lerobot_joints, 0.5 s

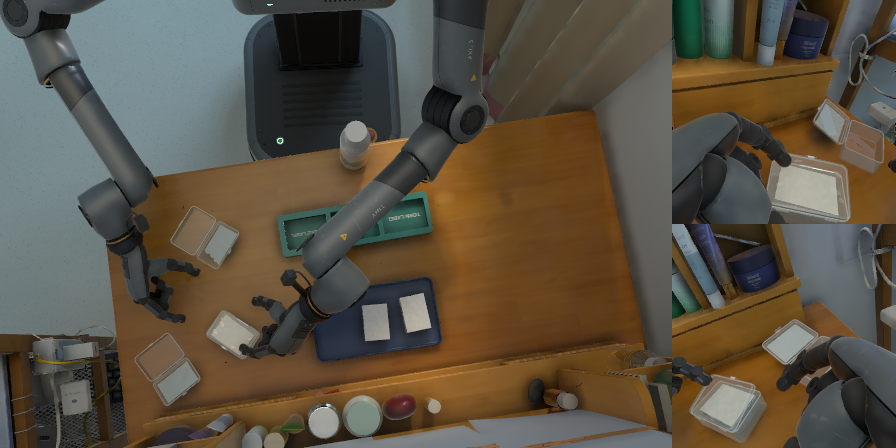R joints 1 64 -25 110 47 -23 81, 584 -272 65, 26 75 -61, 91 -39 -9, 47, tips 17 3 123, 27 89 125, 6 44 75, -13 40 67. L joints 47 12 -47 69 53 -41 50, 648 -146 55, -22 -69 -70, -97 22 9, 46, tips 17 -4 124, 27 -89 125, 6 -44 75, -13 -40 67. Torso joints 594. Base. Camera 688 4 1449, -16 1 -99, 5 100 0
{"right_j1.pos": 1.1, "right_j2.pos": 63.8, "right_j3.pos": -24.9, "right_j4.pos": 110.4, "right_j5.pos": 46.7, "right_j6.pos": -23.0, "right_j7.pos": 81.1, "right_grip.pos": 49, "right_thumb_x.pos": 16.6, "right_thumb_y.pos": 3.1, "right_thumb_z.pos": 123.4, "right_index_x.pos": 27.4, "right_index_y.pos": 89.2, "right_index_z.pos": 125.4, "right_middle_x.pos": 5.6, "right_middle_y.pos": 43.9, "right_middle_z.pos": 74.5, "right_ring_x.pos": -13.1, "right_ring_y.pos": 40.2, "right_ring_z.pos": 66.5, "left_j1.pos": 46.7, "left_j2.pos": 11.8, "left_j3.pos": -46.6, "left_j4.pos": 69.2, "left_j5.pos": 53.2, "left_j6.pos": -41.1, "left_j7.pos": 49.5, "left_grip.pos": 48, "left_thumb_x.pos": 16.8, "left_thumb_y.pos": -3.6, "left_thumb_z.pos": 123.8, "left_index_x.pos": 27.4, "left_index_y.pos": -89.3, "left_index_z.pos": 125.0, "left_middle_x.pos": 5.6, "left_middle_y.pos": -43.8, "left_middle_z.pos": 75.1, "left_ring_x.pos": -13.1, "left_ring_y.pos": -40.1, "left_ring_z.pos": 67.0, "t1.pos": 594.2, "forward.pos": 0.0, "left.pos": 0.0, "turn_left.pos": 0.0}

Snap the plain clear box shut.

{"right_j1.pos": -0.1, "right_j2.pos": 67.8, "right_j3.pos": -23.7, "right_j4.pos": 111.9, "right_j5.pos": 50.4, "right_j6.pos": -21.7, "right_j7.pos": 80.6, "right_grip.pos": 49, "right_thumb_x.pos": 16.7, "right_thumb_y.pos": 3.2, "right_thumb_z.pos": 123.4, "right_index_x.pos": 27.4, "right_index_y.pos": 89.1, "right_index_z.pos": 125.4, "right_middle_x.pos": 5.6, "right_middle_y.pos": 43.9, "right_middle_z.pos": 74.6, "right_ring_x.pos": -13.1, "right_ring_y.pos": 40.2, "right_ring_z.pos": 66.6, "left_j1.pos": 47.9, "left_j2.pos": 11.1, "left_j3.pos": -48.6, "left_j4.pos": 65.3, "left_j5.pos": 55.4, "left_j6.pos": -38.1, "left_j7.pos": 48.2, "left_grip.pos": 48, "left_thumb_x.pos": 16.2, "left_thumb_y.pos": -3.4, "left_thumb_z.pos": 123.9, "left_index_x.pos": 27.2, "left_index_y.pos": -88.5, "left_index_z.pos": 125.2, "left_middle_x.pos": 5.6, "left_middle_y.pos": -43.7, "left_middle_z.pos": 74.4, "left_ring_x.pos": -13.1, "left_ring_y.pos": -40.2, "left_ring_z.pos": 67.3, "t1.pos": 594.5, "forward.pos": 0.1, "left.pos": 0.0, "turn_left.pos": 0.0}
